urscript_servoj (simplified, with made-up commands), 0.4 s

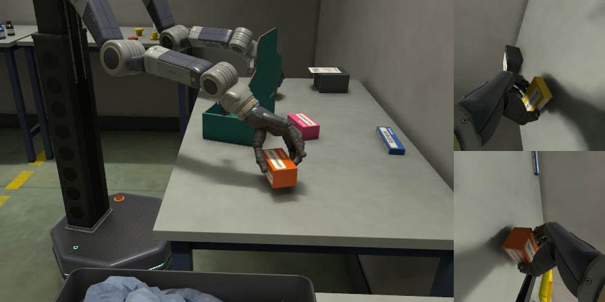R joints 26 50 -11 35 20 -34 -68, 713 -461 858, 29 -55 -79, 89 46 0, 49, tips 16 12 124, 21 76 125, 4 75 125, -13 75 121, -28 90 109. L joints -12 35 -13 59 -40 -83 33, 586 193 845, -17 52 -84, -95 -32 -1, 49, tips 16 -15 124, 21 -79 125, 4 -79 126, -12 -73 122, -28 -90 109. Torso joints 632. Base. Camera 793 -1307 1299, -21 88 -44, 97 24 1
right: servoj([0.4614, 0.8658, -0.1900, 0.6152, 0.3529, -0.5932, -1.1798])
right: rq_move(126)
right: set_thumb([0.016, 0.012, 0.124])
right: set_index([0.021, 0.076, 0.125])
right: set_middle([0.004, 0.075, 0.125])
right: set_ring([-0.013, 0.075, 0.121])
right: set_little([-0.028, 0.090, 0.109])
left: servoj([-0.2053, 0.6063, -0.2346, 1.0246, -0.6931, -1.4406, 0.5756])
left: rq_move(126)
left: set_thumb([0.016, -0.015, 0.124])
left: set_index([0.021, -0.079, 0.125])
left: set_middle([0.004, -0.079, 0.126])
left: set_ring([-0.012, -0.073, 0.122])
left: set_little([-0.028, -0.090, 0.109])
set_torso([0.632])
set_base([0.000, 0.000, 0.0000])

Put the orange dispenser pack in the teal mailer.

right: servoj([0.5911, 0.6718, -0.2199, 1.1302, 0.5335, -0.9744, -1.4156])
right: rq_move(164)
right: set_thumb([0.015, 0.031, 0.122])
right: set_index([0.021, 0.066, 0.123])
right: set_middle([0.004, 0.069, 0.124])
right: set_ring([-0.012, 0.073, 0.121])
left: servoj([-0.2135, 0.5436, -0.2729, 1.2352, -0.6351, -1.4280, 0.3593])
left: rq_move(164)
left: set_thumb([0.016, -0.032, 0.121])
left: set_index([0.021, -0.068, 0.124])
left: set_middle([0.004, -0.073, 0.124])
set_base([0.000, 0.000, -0.0002])
